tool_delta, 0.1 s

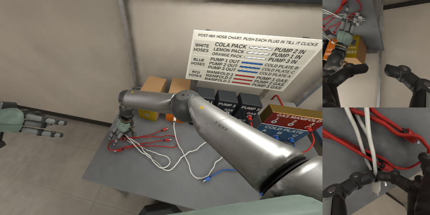R -221 699 408, -25 97 -4, -68 -21 -70, 1, tips 0 -11 129, 23 80 144, 0 8 131, -23 80 144. L -436 406 306, 32 74 59, -88 1 47, 26, tips 0 23 129, 23 -102 129, 0 -21 130, -23 -103 129. Base. Camera 737, 0 75 67, 100 0 0

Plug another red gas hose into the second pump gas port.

R509537489497499491499t500510493i500498501m500483489r500497501 L500500500500500500501t500500500i500500500m500500500r500501500 B500500500
